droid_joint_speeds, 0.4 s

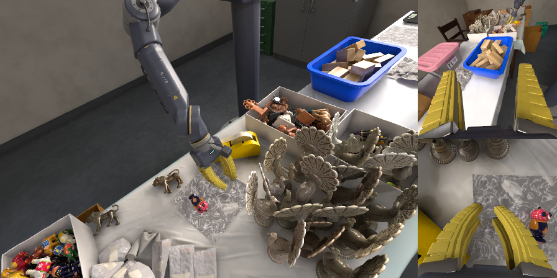R joints 65 70 -106 65 -68 27 -33, 574 -698 16, 48 6 -87, 6 -100 -3, 22. L joints -16 64 8 111 -66 62 -98, 448 368 249, 39 -87 -31, -92 -38 -9, 110. Camera 889 -912 613, -61 35 -71, 63 76 -15

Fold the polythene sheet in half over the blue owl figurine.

[-0.04, -0.01, 0.06, -0.06, 0.08, 0.06, -0.14, 0.94, 0.00, 0.00, 0.00, 0.00, 0.00, 0.00, 0.00, 0.00]
